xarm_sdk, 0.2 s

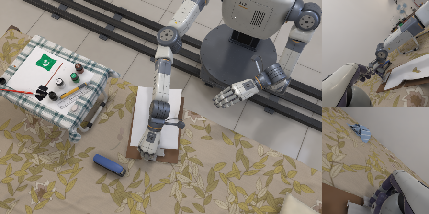R 853 -121 545, 27 4 -96, 96 12 27, 0, tips 21 44 80, 17 49 124, 6 44 75, -10 40 66, -22 39 60. L 523 58 664, 44 -37 -82, -63 52 -58, 96, tips 15 12 123, 21 -106 124, 4 -107 126, -13 -106 121, -28 -103 103. Camera 1127 91 1876, -34 -20 -92, -46 89 -2
right.set_servo_cartesian([853.1, -121.4, 545.5, 164.3, -0.4, 97.2])
right.set_gripper_position(0)
right.move_thumb(21.2, 44.2, 80.1)
right.move_index(17.1, 48.5, 124.5)
right.move_middle(5.8, 43.7, 74.8)
right.move_ring(-10.2, 40.2, 66.4)
right.move_little(-22.4, 38.6, 60.0)
left.set_servo_cartesian([522.8, 57.8, 663.9, -144.9, -0.1, -129.6])
left.set_gripper_position(850)
left.move_thumb(14.9, 11.9, 123.1)
left.move_index(21.2, -106.1, 124.0)
left.move_middle(3.5, -106.6, 125.7)
left.move_ring(-12.6, -106.3, 121.5)
left.move_little(-28.0, -103.4, 102.8)

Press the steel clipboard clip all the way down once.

right.set_servo_cartesian([852.3, -122.4, 526.9, 165.0, -0.2, 97.1])
right.move_thumb(21.1, 44.1, 79.8)
right.move_index(16.2, 50.9, 125.2)
right.move_middle(5.7, 43.7, 74.7)
right.move_ring(-10.1, 40.0, 66.8)
right.move_little(-22.2, 38.7, 60.1)
left.set_servo_cartesian([523.8, 57.8, 662.7, -145.0, -0.2, -129.6])
left.set_gripper_position(849)
left.move_thumb(15.1, 11.6, 123.5)
left.move_index(21.1, -106.2, 124.5)
left.move_middle(3.6, -106.4, 125.8)
left.move_ring(-12.5, -106.4, 121.4)
left.move_little(-27.9, -104.1, 101.8)
